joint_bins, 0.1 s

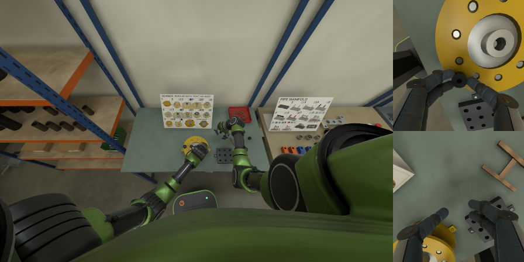R joints 17 8 76 38 -70 106, 536 -289 918, 0 0 -100, -66 -75 0, 34, tips 0 -26 145, 12 25 146, -12 25 147. L joints -48 4 79 -14 -45 -158, 408 -109 904, 0 1 -100, 85 -53 -1, 21, tips 0 23 144, 12 -16 146, -12 -15 146. Torso joints 839. Base. Head -11 60. Camera 99 -14 1828, 49 -9 -87, -19 -98 0

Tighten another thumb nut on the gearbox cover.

128 128 128 128 128 128 69 128 128 128 128 128 128 128 128 128 128 128 128 128 128 128 53 128 129 128 128 127 128 128 127 128 128 128 128 128 128 128
